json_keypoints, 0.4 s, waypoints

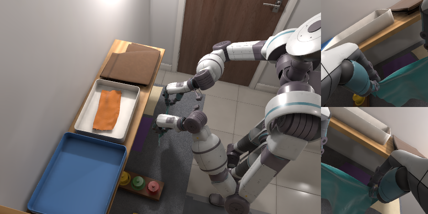R 535 -9 285, 20 8 -98, 98 0 20, 0, tips 22 48 154, 33 64 155, 6 60 154. L 538 171 286, 20 -8 -98, -98 0 -20, 0, tips 19 -47 153, 29 -63 155, 5 -62 154. Base. Camera 420 898 1522, 10 -57 -82, -97 -23 4
{"right": {"points": [511.5, -17.9, 402.4, 525.3, -8.5, 283.1, 544.9, -8.6, 287.1], "thumb": [21.8, 48.5, 153.5], "index": [33.2, 64.0, 154.6], "middle": [6.0, 60.4, 153.6]}, "left": {"points": [514.3, 180.6, 403.3, 528.3, 171.3, 284.1, 547.9, 171.3, 288.1], "thumb": [19.1, -47.4, 153.5], "index": [28.9, -63.1, 155.0], "middle": [5.2, -61.7, 153.9]}, "base": [0.0, 0.0, 0.000]}

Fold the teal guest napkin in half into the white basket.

{"right": {"points": [516.6, -1.8, 441.5, 535.4, 7.5, 322.9, 554.8, 7.4, 327.7], "thumb": [25.7, 80.2, 139.4], "index": [28.6, 44.8, 145.6], "middle": [6.8, 51.3, 148.5]}, "left": {"points": [519.8, 199.5, 442.8, 538.8, 189.9, 324.3, 558.2, 189.9, 329.1], "thumb": [25.3, -79.9, 139.7], "index": [28.7, -40.6, 145.1], "middle": [6.5, -52.4, 149.0]}, "base": [0.0, -0.1, 0.000]}
